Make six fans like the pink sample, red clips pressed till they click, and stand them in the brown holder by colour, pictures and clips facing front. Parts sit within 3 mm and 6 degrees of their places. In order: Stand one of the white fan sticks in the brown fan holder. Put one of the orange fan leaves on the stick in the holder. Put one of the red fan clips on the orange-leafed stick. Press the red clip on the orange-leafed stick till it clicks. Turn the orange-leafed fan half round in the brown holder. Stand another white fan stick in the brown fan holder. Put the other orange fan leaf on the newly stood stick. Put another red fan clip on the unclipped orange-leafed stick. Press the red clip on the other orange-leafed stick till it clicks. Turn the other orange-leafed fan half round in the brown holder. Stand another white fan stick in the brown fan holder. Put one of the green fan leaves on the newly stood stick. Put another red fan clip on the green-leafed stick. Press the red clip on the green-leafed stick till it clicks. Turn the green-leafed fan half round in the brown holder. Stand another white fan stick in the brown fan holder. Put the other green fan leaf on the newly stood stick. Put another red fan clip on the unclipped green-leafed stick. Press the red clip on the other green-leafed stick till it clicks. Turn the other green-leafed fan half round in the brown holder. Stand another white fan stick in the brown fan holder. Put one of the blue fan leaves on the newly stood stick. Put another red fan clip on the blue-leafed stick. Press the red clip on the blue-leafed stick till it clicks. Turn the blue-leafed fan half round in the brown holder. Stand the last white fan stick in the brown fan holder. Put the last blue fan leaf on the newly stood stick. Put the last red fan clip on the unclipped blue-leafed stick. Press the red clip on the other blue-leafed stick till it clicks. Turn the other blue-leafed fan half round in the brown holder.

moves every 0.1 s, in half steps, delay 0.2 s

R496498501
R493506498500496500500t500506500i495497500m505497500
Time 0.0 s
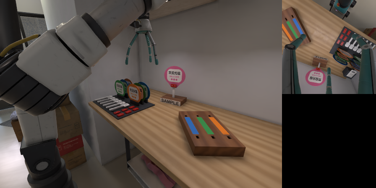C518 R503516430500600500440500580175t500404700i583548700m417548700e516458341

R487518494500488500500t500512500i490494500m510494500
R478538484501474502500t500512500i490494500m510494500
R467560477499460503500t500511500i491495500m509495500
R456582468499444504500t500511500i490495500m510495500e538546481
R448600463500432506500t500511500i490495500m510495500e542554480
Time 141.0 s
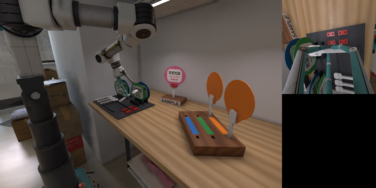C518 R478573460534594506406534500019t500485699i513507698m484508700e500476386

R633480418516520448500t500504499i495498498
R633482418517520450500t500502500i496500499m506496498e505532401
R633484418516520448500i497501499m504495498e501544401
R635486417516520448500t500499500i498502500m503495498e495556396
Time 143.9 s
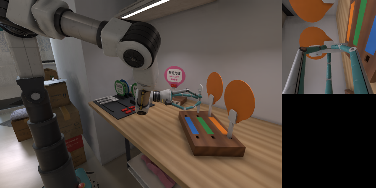C518 R572564407600508494496586551020t500484699i514507699m484509700e497499344

R496498499
R497508499503500501500m502498499
R497520497504500501500
R497526497t500499500
R497526499
R498520501502498499500
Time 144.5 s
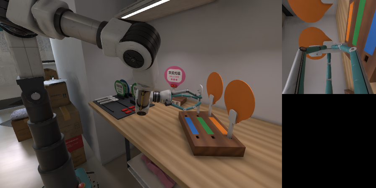C518 R572565407599508494496586552021t500484699i514507699m484509700e497499344

R498518501t500501500
Rt500502500i498501499m504498499
Ri497500499
Ri498500499
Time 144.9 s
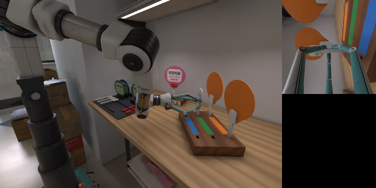C518 R572570407600508495496585553021t500483699i514507699m484509700e497502345

Ri499501500m503497499
hold
Rm503498499
Rt500500499
Ri499501500
Rm502498499
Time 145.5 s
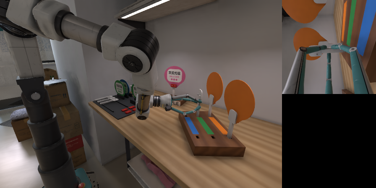C518 R572571407600508495496585553020t500484699i514507699m484509700e496502345

Rt500502500i497500499m504497499
Rt500506499i492497497m510494497
Rt500508498i489495496m513492496
Rt500506498i491497497m511493496
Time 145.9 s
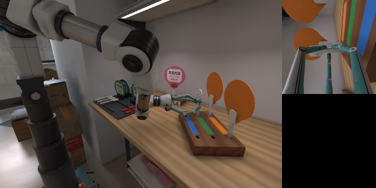C518 R572571407600508495496585553021t500484698i514507699m484509700e496502345

Rt500502500i496501500m508494498
Rt500500501i499504501m506495498
Rt500499500i500505501m505495498
Rt500499500i500504500m504496498
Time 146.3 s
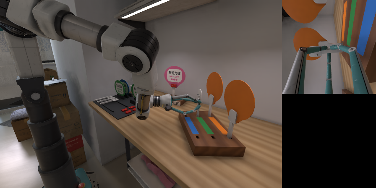C518 R572571407600508495496585553016t500487698i510504698m484509700e496502345

Ri501503500
Rm503497499
R496504499501500502500t500499500
R496516499499500504500m503498499
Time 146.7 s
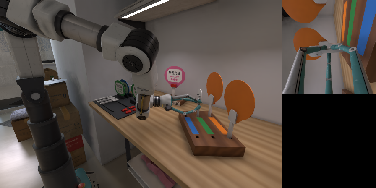C518 R572571407600508495496585553019t500485699i512506698m484509700e496502345

R498526501500500513500i500502500
R500526500501500521500m503499499
R502520499501500529500t500501500i498501500m505498498
R502514499501500529500t500502500i496499500m507496498
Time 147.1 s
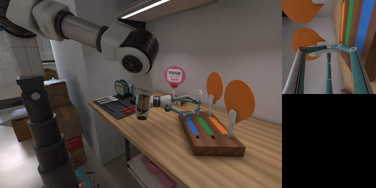C518 R572573407599510495494585553020t500484699i513507699m484508700e496503345

R500508500502500525500t500504499i494498498m508495497e506474485
Rt500503499i496499499m507496498
R496502501t500501499i498500499m503498499
R496502501t500499500i501501500m500501500
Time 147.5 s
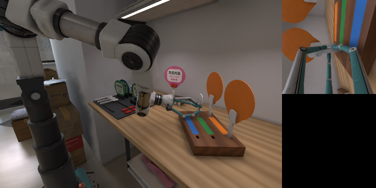C518 R572577407597525495482583553019t500485699i513507699m484508700e497500342

R496502501t500498501i502502501m499500500
Rt500497501i502502501m499501500
R498500501t500497500i503502500m498501500
Rt500497500i503502500m498502500
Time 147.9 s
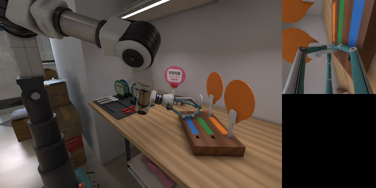C518 R572578407596528495479582554021t500485699i513507699m483509700e497499342

Rt500497500i504502500m498502500
Rt500497500i503502500
Rt500497500
Ri501501500
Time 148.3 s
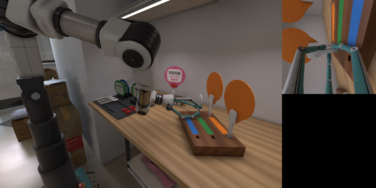C518 R572579407596528495479582554028t500481699i517509699m481511700e497499342

hold
hold
R477490501t500498500i502502500m499501499
R454480503t500502500i498499500m503498499
R421468509501502502500t500504501i496498501m505497500
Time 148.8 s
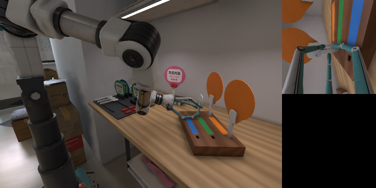C518 R572579407596528495479582554032t500478699i519511699m480512700e497499342

R398458521504504507500t500504500i496498500m504498500
R384448551510512518500t500504500i496498500m503498500e504494513
R381442580517520532500t500505498i494497498m505497498e511490539
R384438608521526544500t500502500i499499500m501499500e516488566
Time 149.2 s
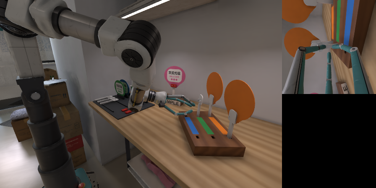C518 R561574409595530495478581555025t500481699i516509700m484509699e497498341

R387440624524530553500t500502499i497498499m503498499e515490583
R389438628527530554500t500505499i493496498m507496498e514488592
R389438628527530556500t500499501i501501501m499501501e509488598
R391440627527530556500e505490597
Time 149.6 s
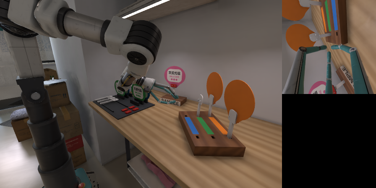C518 R543567424584552487469567567017t500485698i512507699m487507698e499497349

R393440628528532558500m495503502e502484601
R395444628528532558500t500499500i502501500e506454599
R395442628528532558500e505434597
R396444625528532558500e501438590
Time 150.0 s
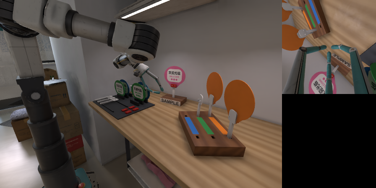C518 R525560444562577485464546582020t500483700i514508700m486508699e500495365

R396446625528532560500
R399448620528530558500
R405452614528528554500
R416462597524524547500
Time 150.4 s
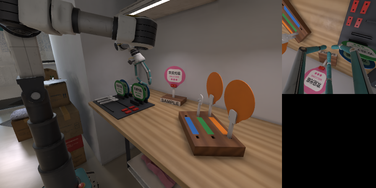C518 R507553464533594489469522593020t500483699i514508699m486508699e500487381

R430476580521520539500
R449496557514514529500
R468510536510510518500
R483514518
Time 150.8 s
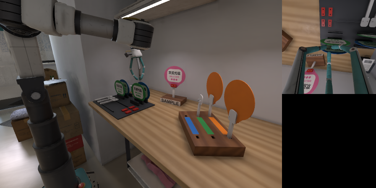C518 R493548480508600499479503598020t500483699i514508699m486508699e497487390

hold
hold
hold
hold
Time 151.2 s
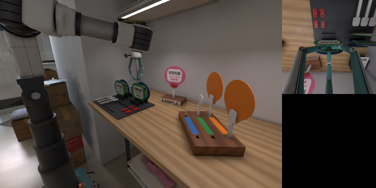C518 R490550484502600502482499598020t500483699i514508699m486508699e496489392

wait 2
R494510496
R491522492501500497500
R491532491
R491532492
R495532497
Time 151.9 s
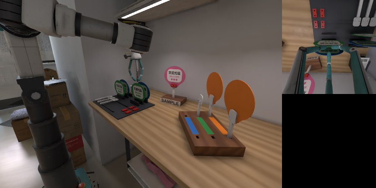C518 R490552483503600502482499598020t500483699i514508699m486508699e496490391

R496532501502500499500
R498532501
R498528501
R498518501e501502496
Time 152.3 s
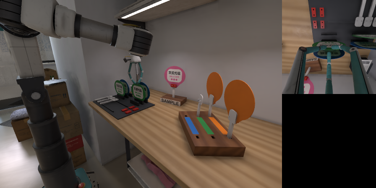C518 R489558483503600503482498598020t500483699i514508699m486508699e496493390

hold
hold
hold
hold
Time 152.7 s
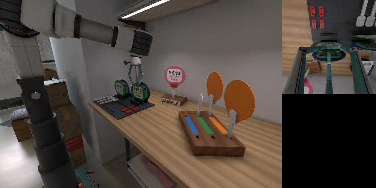C518 R489561483503600503482498598020t500483699i514508699m486508699e496494389

Rt500503500i498499500m502498500
Rt500505500i496497500m504497500
hold
Rt500505500i496497500m504498500
Rt500505500i496498500m504498500
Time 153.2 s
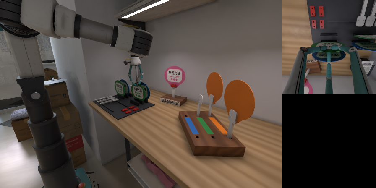C518 R489561483503600503482498598013t500487699i511507699m489506700e496494389

Rt500505500i496498500m504498500
Rt500505500i496498500m505498500
Rt500505500i496498500m501500500
Ri496498500m500500499
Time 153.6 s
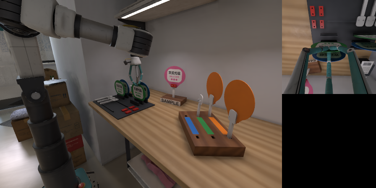C518 R489561483503600503482497598003t500493700i507504699m492504700e496494389

Rt500503498i496498498m506496497
Rt500508496i490494495m513492495
Rt500513494i484490492m519489492
R497494499i483490492m519489492
R496476499
R495454497
R495440497i484491492
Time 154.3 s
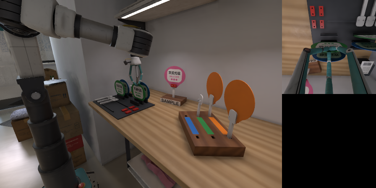C518 R489561483503600503482498598000t500496699i504503699m494504699e496494389

R495444497
R496462499
hold
hold
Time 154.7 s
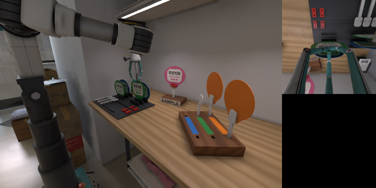C518 R489554482503600503482497598000t500496699i504503699m494504699e497491389

hold
hold
R510494486499504498500
R526490470499508498500
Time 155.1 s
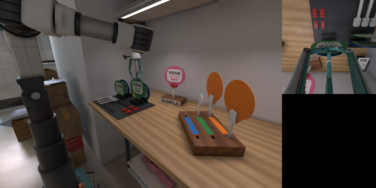C518 R489552482503600503482498598000t500496699i504503699m494504699e497490390

R553482442499516498500
R575476420500524500500
R595472399502530499500
R608470386502536499500
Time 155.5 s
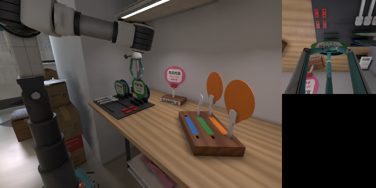C518 R493551479504600503485498599000t500496699i504503699m494504699e498490386

R614468380501538497500e517478387
R616466379499538498500e511472389
R616464379499538498500
R615464377499538498500
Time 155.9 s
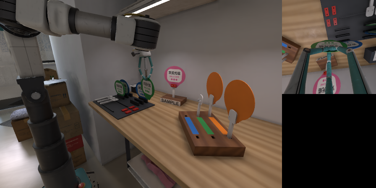C518 R509547462505600503503497600000t500496699i504503699m494504699e502488369

R615466377499538498500
R615466377499538498500
R618466379501536497500
R618468381501536497500
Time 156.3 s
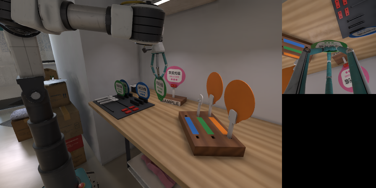C518 R528541443506600502524497597000t500496699i504503699m494504699e502483353

R615466382501536497500e493474441
R609468386499536498500
R602472401499532498500
R592478421499524498500
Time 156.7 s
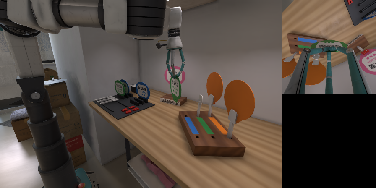C518 R547537424507600502542496591000t500496699i504503699m494504699e501480342

R573484448499516496500
R554490472
R530494488499504498500
R513496496
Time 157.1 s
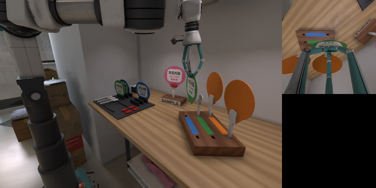C518 R562533410507600501555495583000t500496699i504503699m494504699e501478338

hold
hold
hold
hold
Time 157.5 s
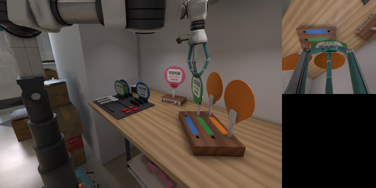C518 R567533408508600500557495582000t500496699i504503699m494504699e501477340

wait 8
R502496499
R508498499
R513498500
R515498501
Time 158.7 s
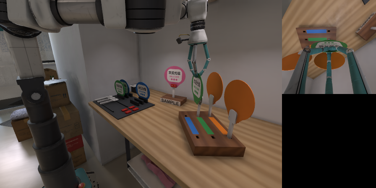C518 R567533408508600500557495582000t500496699i504503699m494504699e501477340

R515496501
R515496499
R513496500
R509498501
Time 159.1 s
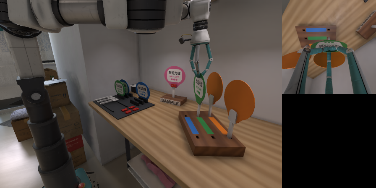C518 R570533408508600500557495582000t500496699i504503699m494504699e501477342

R507498502
R504500499
R505498496
R504496494
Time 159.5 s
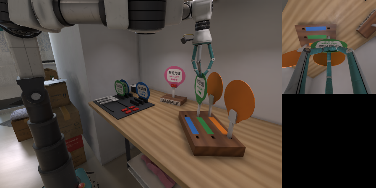C518 R572533408508600500557495582000t500496699i504502699m494504699e502477344

R506496498
R505494503
R504494505
R503496501
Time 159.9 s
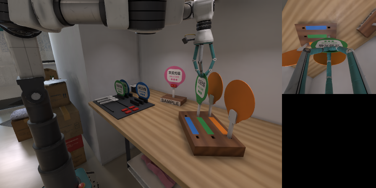C518 R573533408508600500557495582000t500496699i504502699m494504700e502477344

hold
hold
hold
hold
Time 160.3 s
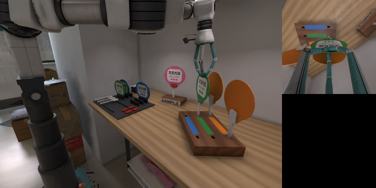C518 R574533408508600500557495582000t500496699i504502699m494504700e502477346

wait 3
Rt500506497i492495496m509494496
Rt500501500i500500501m500500501
Rt500499500i501500500m499500500
Rt500499500i501501500m499501500
Rt500498500i501501499m499501499
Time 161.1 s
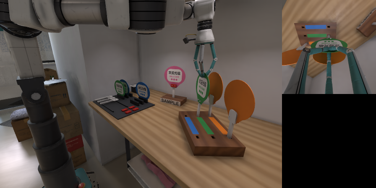C518 R574533408508600500557495582001t500494699i506503700m492505701e502477345

Rt500497500i502501500m498501500
Rt500491500i507504500m493504499
Rm495503499
hold
Ri502501500m499500500
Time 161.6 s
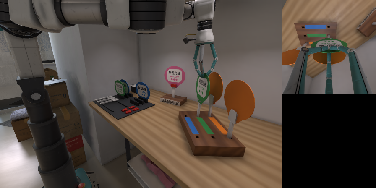C518 R574533408508600500557495582013t500488699i510506699m488507699e502477345

Ri501501500
Rt500499500
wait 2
R496488482
R496480461
R494476432
R491478415t500496500i504502500m497502500
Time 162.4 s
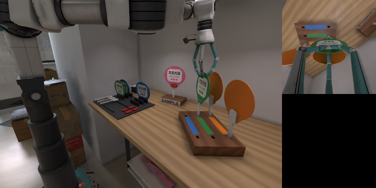C518 R574533408508600500557495582020t500484699i514508699m486508699e502477345

R479486412500494500500t500493500i507504500m494504500
R465496425500488500500e475494418
R437510458500474500500
R410524490498462501500
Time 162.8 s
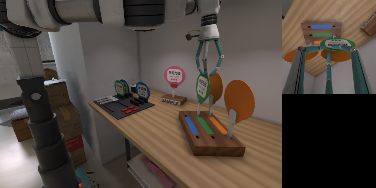C518 R574530396508600500556495582027t500480699i517510699m483510699e500476335

R384538526497448503500
R369548550497438503500
R360558568497432503500
R360564572497428503500
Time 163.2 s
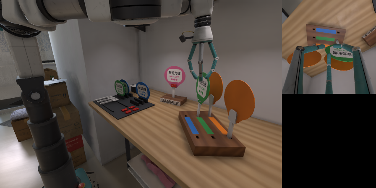C518 R563533392508600501541496591035t500477699i521512699m480512699e496476323

R358568575497426503500
R361570576497426503500e499522504
R360572578497426503500e505520515
R360570578497426503500
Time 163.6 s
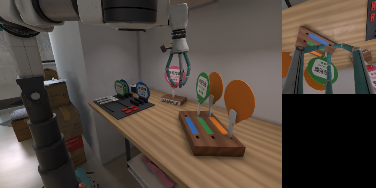C518 R541543403507600502504498600035t500477699i521512699m480512699e494479320

R361570578497428503500
R361570578497428505500
R363572577497428503500
R363574577497428503500
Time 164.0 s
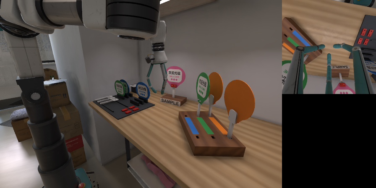C518 R520555415505600502465500594035t500477699i521512699m480512699e495483324

R361574578497428503500
R363572577499428503500
R367570576499430503500
R377568568499436503500e500550582
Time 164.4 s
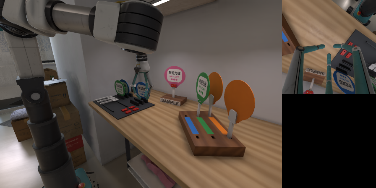C518 R499567427502600501432501573035t500477699i521512699m480512699e497491335

R399568557499446503500
R423570542498460501500
R452564527500474500500
R473552513500486500500
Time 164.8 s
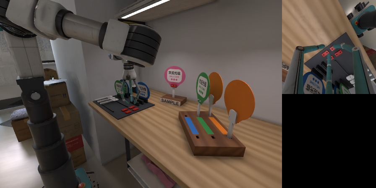C518 R479578438501600501410500544035t500477699i521512699m480512699e498500349

R487530506
hold
R496502501
hold
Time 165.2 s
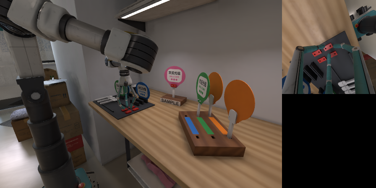C518 R473587442500600500406500533035t500477699i521512699m480512699e497505354

hold
hold
hold
R498512501
R497524499
